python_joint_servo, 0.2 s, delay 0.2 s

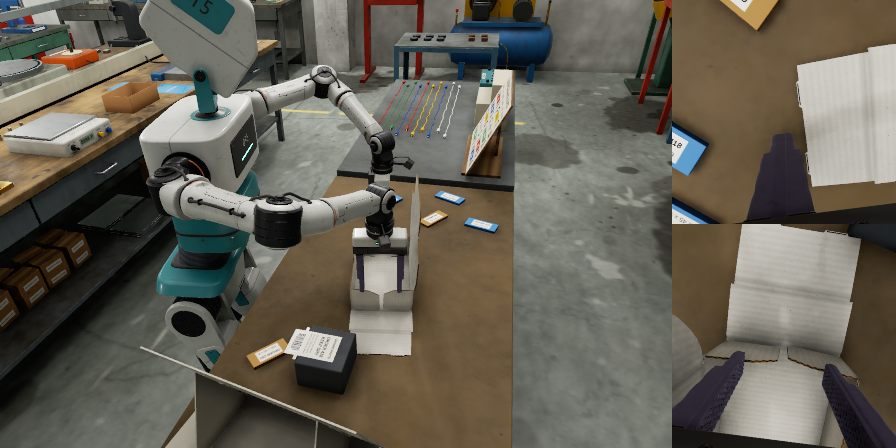R joints 95 32 -108 91 -86 74 -34, 497 -159 883, 1 0 -100, -100 -2 -1, 83. L joints 100 42 -124 93 -83 63 -132, 486 259 838, 0 0 -100, 2 -100 0, 0. Torso joints 378. Base. Camera 539 -1128 1700, -13 83 -54, 99 12 -5
right.servo_j([1.661, 0.564, -1.893, 1.583, -1.502, 1.292, -0.595])
right.gripper.move(0.083)
left.servo_j([1.741, 0.739, -2.164, 1.615, -1.455, 1.096, -2.310])
left.gripper.move(0.000)
torso.move(0.378)
base.move(0.000, 0.000, 0.000)

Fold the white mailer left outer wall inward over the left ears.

right.servo_j([1.639, 0.564, -1.908, 1.585, -1.517, 1.272, -0.591])
right.gripper.move(0.084)
left.servo_j([1.698, 0.708, -2.163, 1.574, -1.465, 1.071, -2.309])
torso.move(0.377)
